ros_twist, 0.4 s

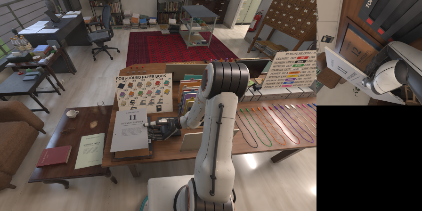R 489 190 106, 3 99 13, 9 12 -99, 0, tips 22 54 176, 30 76 178, 6 75 177, -18 72 172, -39 74 155. Base. Camera 21 150 802, 68 -5 -73, -8 -100 0

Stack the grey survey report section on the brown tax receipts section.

twist: {linear: {x: 0.003, y: 0.003, z: -0.005}, angular: {x: 0.00, y: 0.00, z: 0.00}}
gripper: {position: 0.000}
thumb: {thumb_x: 0.000, thumb_y: 0.000, thumb_z: 0.000}
index: {index_x: 0.000, index_y: 0.000, index_z: 0.000}
middle: {middle_x: 0.000, middle_y: 0.000, middle_z: 0.000}
ring: {ring_x: 0.000, ring_y: 0.000, ring_z: 0.000}
little: {little_x: 0.000, little_y: 0.000, little_z: 0.000}
cmd_vel: {linear: {x: 0.000, y: 0.000}, angular: {z: 0.000}}
